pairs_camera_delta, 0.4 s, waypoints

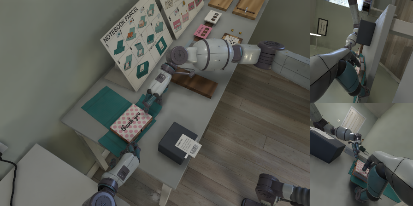R -15 19 947, -29 78 55, -54 34 -77, 40, tips 22 17 145, 22 100 147, 8 54 93. L -124 200 838, -26 -22 94, -75 65 -5, 55, tips 21 -7 153, 22 -110 155, 8 -54 93. Base. Camera 836, 1 -55 -84

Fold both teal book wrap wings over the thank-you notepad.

R: position x=-1 y=+1 z=+1 rotation rx=+0.0 ry=+0.3 rz=+0.4 grip=-1 thumb thumb_x=+0 thumb_y=+0 thumb_z=-1 middle middle_x=+0 middle_y=+0 middle_z=+0 | L: position x=+7 y=-12 z=+4 rotation rx=-0.3 ry=-0.2 rz=-0.2 grip=+1 thumb thumb_x=+0 thumb_y=+0 thumb_z=+0 index index_x=+0 index_y=+0 index_z=+0 middle middle_x=+0 middle_y=+1 middle_z=+1 | base forward=+0 left=+0 turn_left=+0.0
